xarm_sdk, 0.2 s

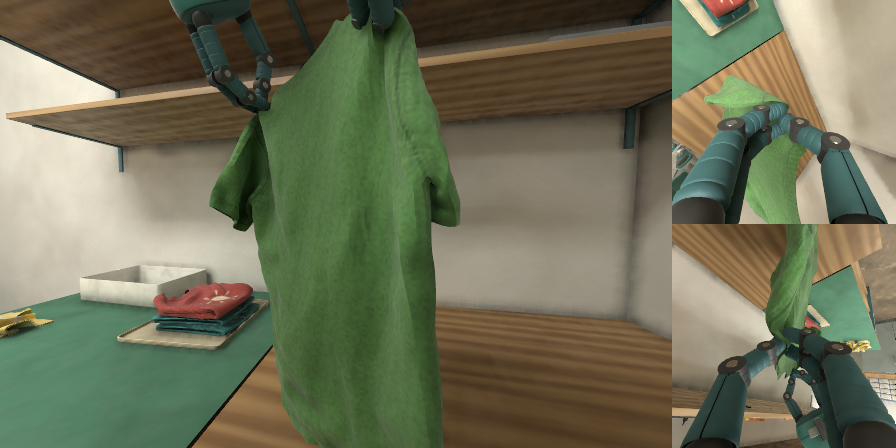R 378 20 469, 55 34 -76, -74 62 -25, 0, tips 0 -6 146, 12 6 147, -12 7 148. L 495 191 470, 61 -16 -78, 62 -51 59, 0, tips 0 3 144, 12 -5 146, -12 -3 146. Base. Head 11 3. Camera 198 18 310, 98 20 -5, 20 -98 0
right.set_servo_cartesian([378.1, 19.6, 468.7, -161.7, 36.7, -119.0])
right.set_gripper_position(0)
right.move_thumb(0.0, -5.9, 146.4)
right.move_index(11.5, 6.4, 146.7)
right.move_middle(-11.5, 6.8, 148.2)
left.set_servo_cartesian([494.8, 190.7, 470.4, 142.8, -11.9, 59.7])
left.set_gripper_position(0)
left.move_thumb(0.0, 2.8, 144.2)
left.move_index(11.5, -5.1, 146.3)
left.move_middle(-11.5, -2.7, 145.7)
base.move(0.0, 0.0, 0.0)
head.move(11.4, 2.8)

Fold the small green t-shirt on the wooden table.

right.set_servo_cartesian([377.8, 19.5, 468.9, -161.7, 36.8, -119.0])
right.move_thumb(0.0, 23.6, 127.5)
right.move_index(11.5, -14.9, 135.1)
right.move_middle(-11.5, -19.0, 134.4)
left.set_servo_cartesian([494.9, 190.9, 470.1, 142.8, -12.0, 59.7])
left.move_thumb(0.0, -21.4, 128.1)
left.move_index(11.5, 15.1, 135.4)
left.move_middle(-11.5, 15.0, 135.5)
base.move(6.6, -1.5, 0.0)
